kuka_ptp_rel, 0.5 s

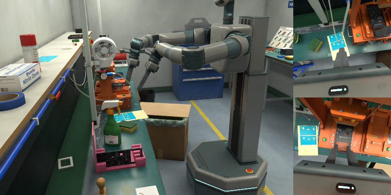R joints 86 18 -84 89 70 -87 69, 714 -37 148, 30 1 -95, 2 -100 0, 35. L joints 88 39 -89 119 59 -85 81, 648 159 172, 50 -1 -87, 0 -100 1, 0. Torso joints 630. Base. Camera 784 1659 632, -11 -94 -33, -99 13 -3

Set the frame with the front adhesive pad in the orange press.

R: PTP_REL {A1 -1.05, A2 -1.35, A3 -0.17, A4 -4.36, A5 -0.91, A6 1.66, A7 -2.71}
R: GRIP(42.2)
L: PTP_REL {A1 0.01, A2 0.01, A3 0.00, A4 0.05, A5 0.00, A6 -0.03, A7 0.03}
